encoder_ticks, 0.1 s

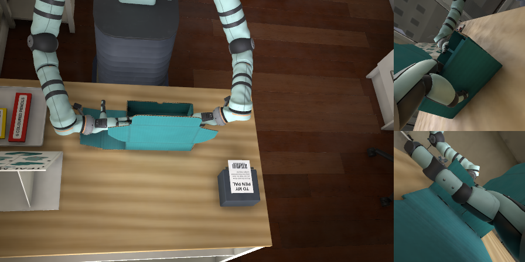R joints 40 21 -21 66 125 -83 -61, 513 -52 -2, 0 57 -82, 1 82 57, 81, tips 103 9 31, 28 127 71, 4 133 80. L joints 34 34 -10 82 115 -97 -49, 517 191 28, 14 -27 -95, 2 96 -27, 4, tips 12 -32 103, 16 -48 104, 4 -49 104. Torso joints 207. Base. Camera 1066 -64 1221, -40 21 -89, 7 98 19
2501,2293,1814,2795,3468,1103,1349,81,103,9,31,28,127,71,4,133,80,2438,2430,1939,2982,3358,950,1489,4,12,-32,103,16,-48,104,4,-49,104,207,0,0,2048

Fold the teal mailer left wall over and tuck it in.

2500,2290,1812,2791,3461,1105,1344,81,103,9,31,16,125,76,-9,137,72,2433,2422,1959,2954,3401,946,1456,0,16,-58,89,17,-30,96,4,-42,100,207,0,0,2048
